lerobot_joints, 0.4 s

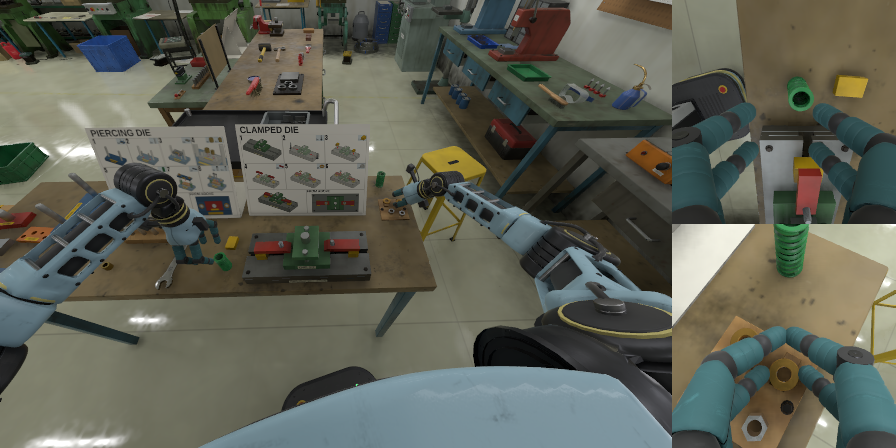R joints 35 54 -44 69 -106 39 -106, 620 -409 35, 61 16 -78, 26 -97 0, 0, tips 19 -5 131, 19 8 131, -19 20 131, -19 -20 131. L joints 58 42 -59 94 -112 98 29, 506 210 134, 1 -1 -100, 97 -26 1, 44, tips 19 30 130, 19 -30 131, -19 -30 131, -19 30 130. Torso joints 751. Base. Camera 126 -22 624, 59 -17 -79, -28 -96 0
{"right_j1.pos": 35.2, "right_j2.pos": 53.9, "right_j3.pos": -44.1, "right_j4.pos": 68.6, "right_j5.pos": -106.2, "right_j6.pos": 39.1, "right_j7.pos": -105.6, "right_grip.pos": 0, "right_thumb_x.pos": 19.0, "right_thumb_y.pos": -4.6, "right_thumb_z.pos": 130.8, "right_index_x.pos": 18.6, "right_index_y.pos": 7.8, "right_index_z.pos": 131.1, "right_middle_x.pos": -18.6, "right_middle_y.pos": 20.0, "right_middle_z.pos": 130.8, "right_ring_x.pos": -18.6, "right_ring_y.pos": -20.4, "right_ring_z.pos": 131.2, "left_j1.pos": 58.4, "left_j2.pos": 42.2, "left_j3.pos": -59.1, "left_j4.pos": 94.0, "left_j5.pos": -112.4, "left_j6.pos": 98.5, "left_j7.pos": 28.7, "left_grip.pos": 39, "left_thumb_x.pos": 18.7, "left_thumb_y.pos": 30.1, "left_thumb_z.pos": 130.5, "left_index_x.pos": 18.6, "left_index_y.pos": -29.8, "left_index_z.pos": 130.8, "left_middle_x.pos": -18.6, "left_middle_y.pos": -30.0, "left_middle_z.pos": 130.6, "left_ring_x.pos": -18.6, "left_ring_y.pos": 29.9, "left_ring_z.pos": 130.4, "t1.pos": 750.9, "forward.pos": 0.0, "left.pos": 0.0, "turn_left.pos": 0.0}

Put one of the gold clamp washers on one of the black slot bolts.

{"right_j1.pos": 35.5, "right_j2.pos": 55.5, "right_j3.pos": -44.0, "right_j4.pos": 71.6, "right_j5.pos": -107.2, "right_j6.pos": 40.5, "right_j7.pos": -103.0, "right_grip.pos": 0, "right_thumb_x.pos": 19.0, "right_thumb_y.pos": -1.9, "right_thumb_z.pos": 129.8, "right_index_x.pos": 18.6, "right_index_y.pos": 5.2, "right_index_z.pos": 128.7, "right_middle_x.pos": -18.6, "right_middle_y.pos": 14.6, "right_middle_z.pos": 129.1, "right_ring_x.pos": -18.6, "right_ring_y.pos": -15.2, "right_ring_z.pos": 129.7, "left_j1.pos": 58.4, "left_j2.pos": 42.2, "left_j3.pos": -59.1, "left_j4.pos": 94.0, "left_j5.pos": -112.4, "left_j6.pos": 98.5, "left_j7.pos": 28.7, "left_grip.pos": 39, "left_thumb_x.pos": 18.7, "left_thumb_y.pos": 29.8, "left_thumb_z.pos": 130.5, "left_index_x.pos": 18.6, "left_index_y.pos": -30.2, "left_index_z.pos": 130.8, "left_middle_x.pos": -18.6, "left_middle_y.pos": -29.8, "left_middle_z.pos": 130.7, "left_ring_x.pos": -18.6, "left_ring_y.pos": 29.8, "left_ring_z.pos": 130.5, "t1.pos": 751.0, "forward.pos": 0.0, "left.pos": -0.1, "turn_left.pos": 0.0}
